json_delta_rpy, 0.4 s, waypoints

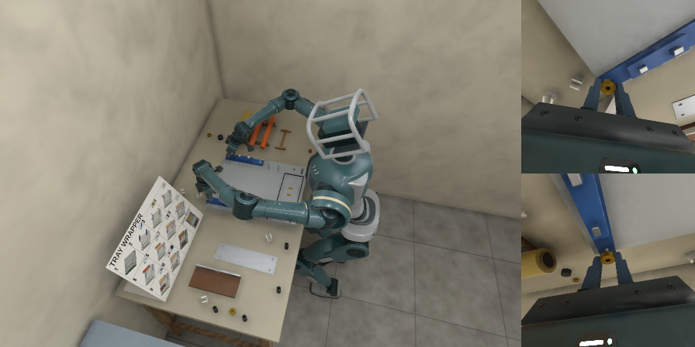R 589 -135 80, 43 1 -90, 0 100 1, 24. L 590 145 77, 1 1 -100, -71 70 0, 25. Base. Camera 66 904 1334, 20 -59 -78, -96 -27 -5

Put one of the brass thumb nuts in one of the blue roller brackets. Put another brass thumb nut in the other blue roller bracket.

{"right": {"position": {"x": 0.3, "y": 0.1, "z": -7.4}, "grip": 0.15}, "left": {"position": {"x": -0.1, "y": 0.1, "z": -7.5}, "grip": 0.15}}
